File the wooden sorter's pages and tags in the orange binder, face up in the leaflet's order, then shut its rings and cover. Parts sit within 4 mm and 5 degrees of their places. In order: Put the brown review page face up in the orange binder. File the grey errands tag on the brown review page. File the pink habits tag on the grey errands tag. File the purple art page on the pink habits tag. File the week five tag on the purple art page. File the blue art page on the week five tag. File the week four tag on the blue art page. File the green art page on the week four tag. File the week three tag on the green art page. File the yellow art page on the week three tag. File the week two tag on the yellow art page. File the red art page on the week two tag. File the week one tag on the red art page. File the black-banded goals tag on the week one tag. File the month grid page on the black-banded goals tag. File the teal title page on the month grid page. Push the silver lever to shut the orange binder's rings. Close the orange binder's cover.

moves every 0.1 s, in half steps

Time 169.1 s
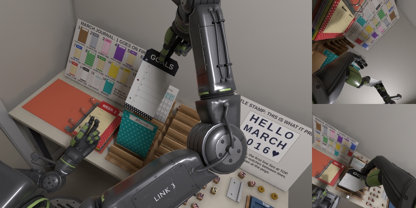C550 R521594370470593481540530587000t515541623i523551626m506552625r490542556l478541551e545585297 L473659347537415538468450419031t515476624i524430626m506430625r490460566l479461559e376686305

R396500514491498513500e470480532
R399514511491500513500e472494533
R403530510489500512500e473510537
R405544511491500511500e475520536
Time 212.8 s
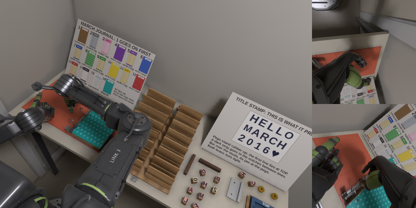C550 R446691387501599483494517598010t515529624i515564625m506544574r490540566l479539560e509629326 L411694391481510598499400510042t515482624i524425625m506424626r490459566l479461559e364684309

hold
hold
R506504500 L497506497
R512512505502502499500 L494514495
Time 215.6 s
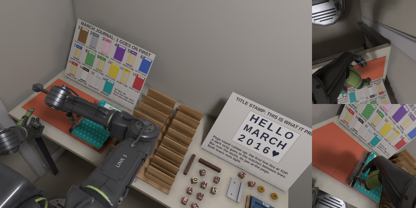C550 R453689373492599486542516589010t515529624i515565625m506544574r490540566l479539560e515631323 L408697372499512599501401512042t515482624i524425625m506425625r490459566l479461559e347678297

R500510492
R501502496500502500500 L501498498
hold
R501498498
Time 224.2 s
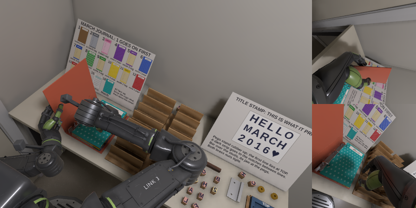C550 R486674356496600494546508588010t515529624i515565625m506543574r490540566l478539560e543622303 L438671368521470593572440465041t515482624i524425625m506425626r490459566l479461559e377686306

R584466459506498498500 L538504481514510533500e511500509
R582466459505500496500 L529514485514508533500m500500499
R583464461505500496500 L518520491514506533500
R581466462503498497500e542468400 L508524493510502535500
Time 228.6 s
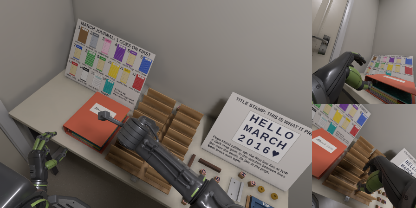C550 R516662341499600500545500590030t515516624i515578625m506543574r490540566l478539560e560612265 L443687339537521590555573460062t515492624i524415625m506414625r490459566l479461559e366684297

L490490486e490496480
hold
hold
hold
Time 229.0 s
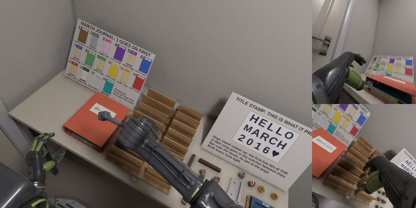C550 R517662341499600500545500590030t515516624i515578625m506543574r490540566l478539560e560612264 L443686338537521590555574460062t515492624i524415625m506414625r490459566l479461559e365684295

hold
hold
hold
hold
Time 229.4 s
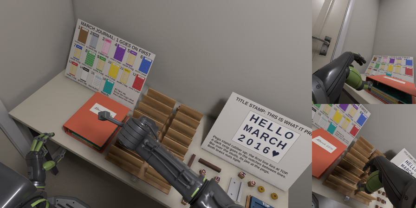C550 R517662341499600500545500590030t515516624i515578625m506543574r490540566l478539560e560611265 L443686338537521591555574461062t515492624i524415625m506414625r490459566l479461559e365684295

hold
hold
hold
hold
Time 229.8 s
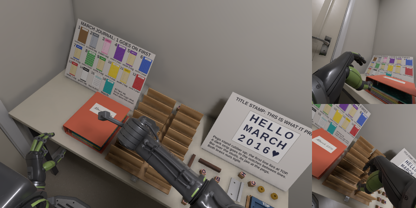C550 R517662341499600500545500590030t515516624i515578625m506543574r490540566l478539560e560611265 L443686338537521591555574461062t515492624i524415625m506414625r490459566l479461559e365684295

done
